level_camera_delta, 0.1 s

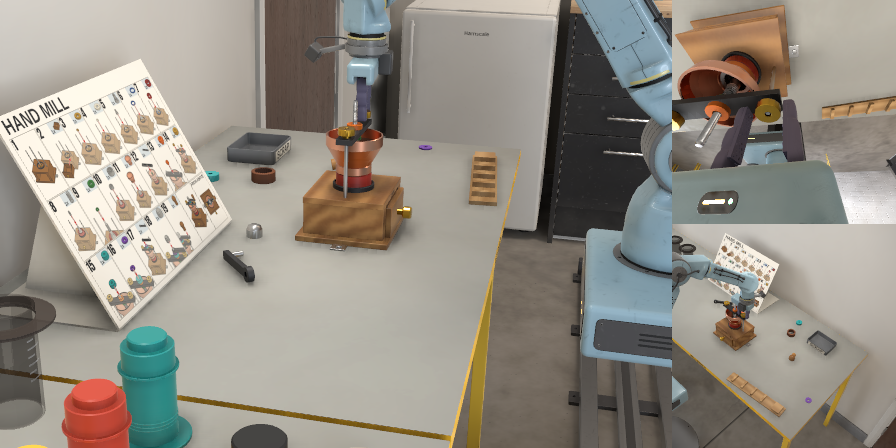R 54 365 1543, 0 100 0, 15 0 99, 37. Base. Camera 1312, 1 35 94, 100 -2 0

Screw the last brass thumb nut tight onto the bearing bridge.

R492500500500445499500 B500500500
